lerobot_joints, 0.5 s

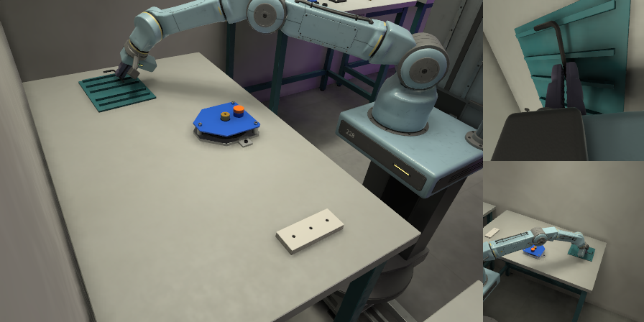R joints 43 73 0 38 -4 37 38, 674 -562 39, 47 -38 -80, -87 -4 -50, 4. Torso joints 530. Base. Camera 924 502 543, -44 -65 -62, -85 52 6
{"j1.pos": 43.0, "j2.pos": 73.3, "j3.pos": -0.2, "j4.pos": 37.7, "j5.pos": -4.3, "j6.pos": 37.1, "j7.pos": 37.8, "grip.pos": 5, "t1.pos": 529.8, "forward.pos": 0.0, "left.pos": 0.0, "turn_left.pos": 0.0}

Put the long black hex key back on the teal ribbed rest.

{"j1.pos": 41.1, "j2.pos": 76.7, "j3.pos": -4.4, "j4.pos": 30.7, "j5.pos": -7.8, "j6.pos": 45.0, "j7.pos": 37.7, "grip.pos": 0, "t1.pos": 529.8, "forward.pos": 0.0, "left.pos": 0.0, "turn_left.pos": 0.0}
